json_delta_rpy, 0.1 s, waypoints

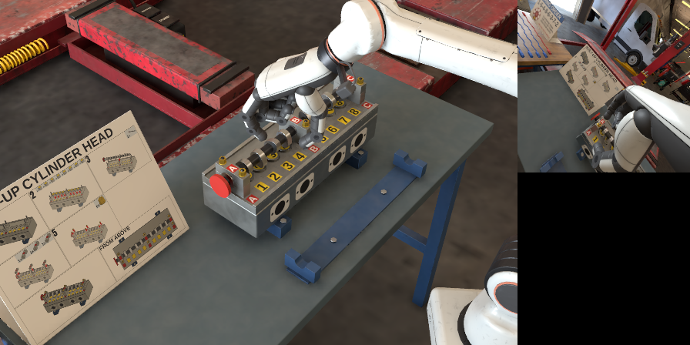R 501 -180 336, 0 0 -100, 98 -21 0, 37, tips 21 26 166, 22 107 167, 9 61 105, -14 57 94, -31 55 85. Base. Camera 478 805 1178, 5 -73 -68, -100 -7 0

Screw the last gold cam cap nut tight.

{"done": true}
